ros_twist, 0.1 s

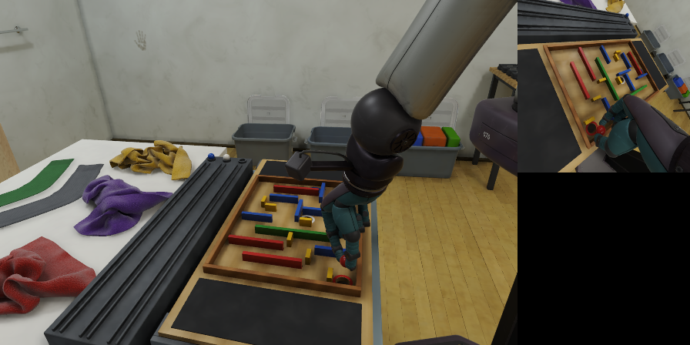R 403 39 110, -5 30 -95, 14 -94 -31, 8, tips 15 30 124, 16 60 126, 7 44 67, -10 42 59, -22 40 54. Base. Camera 561 451 481, -7 -89 -45, -99 11 -6

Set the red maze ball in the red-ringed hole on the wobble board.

twist: {linear: {x: 0.010, y: -0.006, z: -0.043}, angular: {x: 0.00, y: 0.00, z: 0.00}}
gripper: {position: 0.000}
thumb: {thumb_x: 0.000, thumb_y: 0.000, thumb_z: 0.000}
index: {index_x: 0.000, index_y: 0.000, index_z: 0.000}
middle: {middle_x: 0.000, middle_y: 0.000, middle_z: 0.000}
ring: {ring_x: 0.000, ring_y: 0.000, ring_z: 0.000}
little: {little_x: 0.000, little_y: 0.000, little_z: 0.000}
cmd_vel: {linear: {x: 0.000, y: 0.000}, angular: {z: 0.00}}
